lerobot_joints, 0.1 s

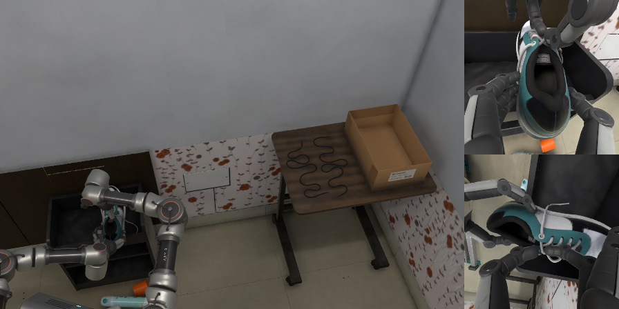R joints 102 32 -98 89 101 -89 50, 654 -204 531, -2 0 -100, 99 12 -2, 8, tips 0 -14 129, 23 103 129, 0 12 130, -23 102 129. L joints 98 -8 -110 92 -153 68 14, 603 -184 470, 84 -34 -43, -38 -93 -1, 74, tips 0 49 145, 23 -41 147, 0 -43 147, -23 -47 147. Torso joints 187. Base. Camera -541 -318 2212, 60 -22 -77, -36 -93 -2
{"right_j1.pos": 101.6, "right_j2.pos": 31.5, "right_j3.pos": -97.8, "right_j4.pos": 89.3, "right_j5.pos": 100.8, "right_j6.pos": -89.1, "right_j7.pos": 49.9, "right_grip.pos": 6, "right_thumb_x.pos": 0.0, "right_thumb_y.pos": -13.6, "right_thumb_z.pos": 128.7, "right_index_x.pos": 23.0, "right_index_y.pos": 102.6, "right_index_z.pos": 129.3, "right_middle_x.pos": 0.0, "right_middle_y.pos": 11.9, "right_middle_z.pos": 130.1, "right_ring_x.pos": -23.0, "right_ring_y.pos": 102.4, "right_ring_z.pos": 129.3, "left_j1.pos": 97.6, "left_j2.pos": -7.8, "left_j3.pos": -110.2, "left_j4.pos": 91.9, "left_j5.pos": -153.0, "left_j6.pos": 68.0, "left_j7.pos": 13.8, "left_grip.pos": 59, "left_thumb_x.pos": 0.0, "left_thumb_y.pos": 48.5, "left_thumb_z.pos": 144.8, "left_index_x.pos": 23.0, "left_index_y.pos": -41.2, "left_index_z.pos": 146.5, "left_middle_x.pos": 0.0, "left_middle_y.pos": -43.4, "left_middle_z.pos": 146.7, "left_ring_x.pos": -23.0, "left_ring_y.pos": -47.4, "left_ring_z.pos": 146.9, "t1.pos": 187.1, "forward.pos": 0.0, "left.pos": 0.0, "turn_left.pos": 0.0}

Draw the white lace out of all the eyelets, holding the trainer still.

{"right_j1.pos": 101.3, "right_j2.pos": 31.6, "right_j3.pos": -97.9, "right_j4.pos": 89.4, "right_j5.pos": 100.6, "right_j6.pos": -88.8, "right_j7.pos": 49.9, "right_grip.pos": 6, "right_thumb_x.pos": 0.0, "right_thumb_y.pos": -12.7, "right_thumb_z.pos": 128.7, "right_index_x.pos": 23.0, "right_index_y.pos": 101.9, "right_index_z.pos": 129.6, "right_middle_x.pos": 0.0, "right_middle_y.pos": 12.1, "right_middle_z.pos": 130.4, "right_ring_x.pos": -23.0, "right_ring_y.pos": 102.3, "right_ring_z.pos": 129.4, "left_j1.pos": 97.6, "left_j2.pos": -7.9, "left_j3.pos": -110.3, "left_j4.pos": 91.7, "left_j5.pos": -152.9, "left_j6.pos": 67.9, "left_j7.pos": 13.6, "left_grip.pos": 47, "left_thumb_x.pos": 0.0, "left_thumb_y.pos": 22.7, "left_thumb_z.pos": 141.8, "left_index_x.pos": 23.0, "left_index_y.pos": -28.8, "left_index_z.pos": 144.9, "left_middle_x.pos": 0.0, "left_middle_y.pos": -28.7, "left_middle_z.pos": 145.5, "left_ring_x.pos": -23.0, "left_ring_y.pos": -35.1, "left_ring_z.pos": 146.8, "t1.pos": 187.1, "forward.pos": 0.0, "left.pos": 0.1, "turn_left.pos": 0.0}
